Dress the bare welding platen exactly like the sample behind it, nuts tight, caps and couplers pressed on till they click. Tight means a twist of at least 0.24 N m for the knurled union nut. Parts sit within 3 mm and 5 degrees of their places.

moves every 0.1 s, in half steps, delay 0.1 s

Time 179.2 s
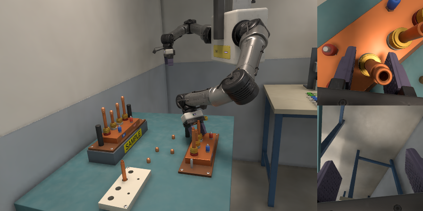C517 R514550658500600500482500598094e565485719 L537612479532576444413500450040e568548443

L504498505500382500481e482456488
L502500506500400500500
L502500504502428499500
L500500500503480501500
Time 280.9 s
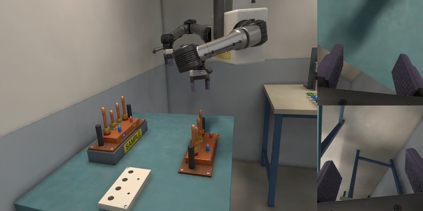C517 R514551658500600500482500598094e565485719 L551575550502599485402500482077e525522477

L509500546
L505502526
hold
hold
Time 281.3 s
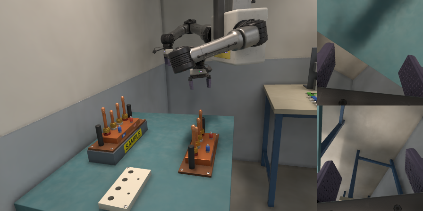C517 R514551658500600500482500598094e565485719 L553575559502599486402500482094e521525490

hold
hold
hold
hold
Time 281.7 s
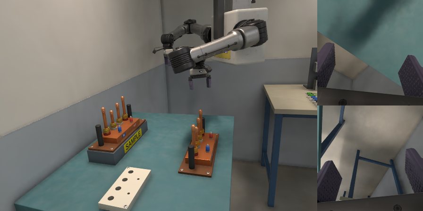C517 R514551658500600500482500598094e565485719 L553575559502599486402500482094e521525490

hold
hold
hold
hold
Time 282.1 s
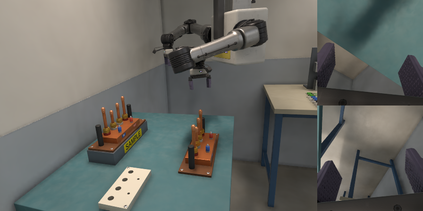C517 R514551658500600500482500598094e565485719 L553575559502599486402500482094e521525490

done
